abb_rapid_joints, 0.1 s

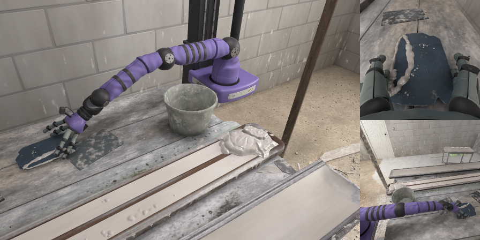R joints 95 82 25 32 127 -14 -60, 87 -902 25, 3 -84 -54, -100 -3 0, 126, tips 18 -78 145, 18 78 145, -18 80 144, -18 -79 145. Torso joints 454. Camera 1028 -958 752, -66 46 -59, 55 83 3
MoveAbsJ [94.6,81.7,25.2,31.6,127.2,-14.3,-60.3], vmax, fine, tool0;
g_MoveTo 126.1;
Set_thumb [18.4,-78.3,144.6];
Set_index [18.4,78.0,144.6];
Set_middle [-18.4,79.6,143.9];
Set_ring [-18.4,-78.6,144.5];
Set_torso [454.5];

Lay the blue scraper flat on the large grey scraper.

MoveAbsJ [94.6,81.5,25.0,31.9,127.1,-14.1,-60.1], vmax, fine, tool0;
g_MoveTo 120.5;
Set_thumb [18.4,-69.3,146.6];
Set_index [18.4,65.0,146.6];
Set_middle [-18.4,77.6,144.9];
Set_ring [-18.4,-75.6,145.5];
